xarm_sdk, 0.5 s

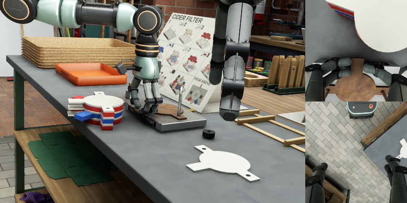R 599 -108 230, 0 0 -100, 0 100 0, 126, tips 0 -75 146, 12 74 147, -12 74 147. L 427 418 27, 0 1 -100, -63 77 1, 21, tips 0 22 130, 12 -17 131, -12 -17 131. Base. Camera 572 -516 317, -12 96 -27, 99 15 9
right.set_servo_cartesian([599.2, -108.0, 230.3, -179.9, -0.1, 180.0])
right.set_gripper_position(850)
right.move_thumb(0.0, -74.9, 145.6)
right.move_index(11.5, 73.7, 146.7)
right.move_middle(-11.5, 73.7, 146.7)
left.set_servo_cartesian([426.8, 418.3, 27.3, 179.7, 0.0, -140.7])
left.set_gripper_position(145)
left.move_thumb(0.0, 21.5, 130.0)
left.move_index(11.5, -17.1, 130.9)
left.move_middle(-11.5, -17.0, 130.8)
base.move(0.0, 0.0, 0.0)

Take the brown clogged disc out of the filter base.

right.set_servo_cartesian([599.1, -108.0, 230.3, -180.0, -0.2, 180.0])
right.move_index(11.5, 73.6, 146.8)
right.move_middle(-11.5, 73.6, 146.8)
left.set_servo_cartesian([427.2, 418.5, 57.5, 179.7, 0.1, -140.7])
left.set_gripper_position(46)
left.move_thumb(0.0, 11.5, 125.1)
left.move_index(11.5, -9.0, 126.8)
left.move_middle(-11.5, -9.0, 126.9)
base.move(-0.2, 0.1, 0.0)
